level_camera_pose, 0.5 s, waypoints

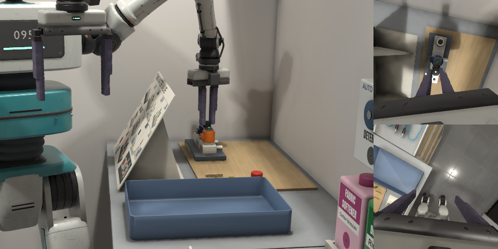R -229 234 1223, 0 100 0, -87 0 -49, 128. L 75 443 1873, 0 100 0, 89 0 46, 23. Base. Camera 566, 0 24 97, 100 -2 0
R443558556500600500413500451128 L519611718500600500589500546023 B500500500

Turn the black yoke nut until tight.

L519611718500600500589500546037
